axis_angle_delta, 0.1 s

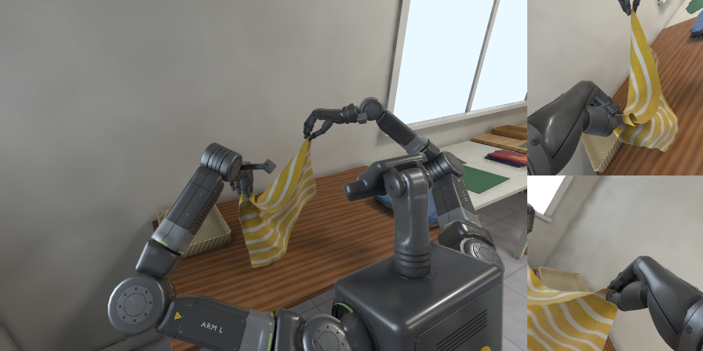R 609 -108 427, 40 45 -80, 53 60 60, 0, tips 16 37 125, 21 51 126, 4 49 126, -13 47 121, -28 49 109. L 495 180 332, 23 -17 -96, -79 54 -29, 0, tips 15 -40 123, 21 -51 126, 4 -50 125, -12 -47 122, -28 -49 109. Base. Camera -160 429 701, 83 -38 -41, -44 -90 -5

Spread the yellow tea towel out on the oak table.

right position: -2.5 -2.6 -0.1; rotation: -0.54 0.42 0.73 3.4; thumb: 0.5 4.5 -2.7; index: -0.3 -2.6 -1.4; middle: 0.1 -1.4 -0.8; ring: 0.0 0.0 0.0; little: 0.0 0.0 0.0
left position: -0.1 0.9 2.7; rotation: -0.18 -0.17 -0.97 7.2; thumb: 0.6 -4.0 -2.4; index: -0.3 2.6 -1.4; middle: 0.1 1.2 -0.7; ring: 0.0 -0.1 0.0; little: 0.0 -0.1 0.0
base: 0.0 0.0 0.0
